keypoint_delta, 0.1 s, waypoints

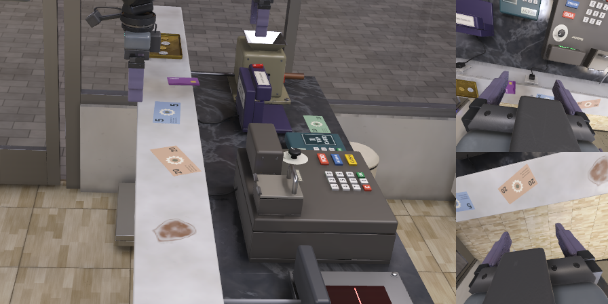R -140 601 1444, 0 100 0, 10 0 -100, 94. L 127 593 1887, 0 100 0, 10 0 -100, 94. Base. Camera 1890, 4 45 89, 100 -8 0

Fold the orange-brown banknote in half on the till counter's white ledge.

R504504502 L500500500
